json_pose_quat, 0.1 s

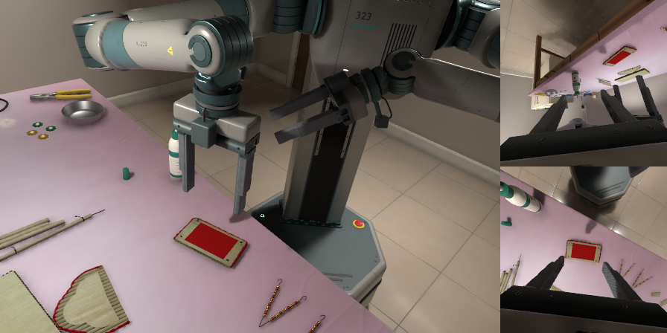R 538 -352 886, 0 0 -100, 44 90 0, 94. L 360 -238 938, 8 -86 -50, 100 10 0, 84. Camera 1024 -308 1302, -81 2 -58, -3 100 9
{"right": {"position": [0.538, -0.352, 0.886], "rotation": [0.003, 0.227, 0.974, -0.001], "gripper": 0.094}, "left": {"position": [0.360, -0.238, 0.938], "rotation": [0.371, 0.582, 0.640, -0.336], "gripper": 0.084}}

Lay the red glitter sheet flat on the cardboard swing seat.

{"right": {"position": [0.538, -0.352, 0.892], "rotation": [0.001, 0.227, 0.974, -0.001]}}
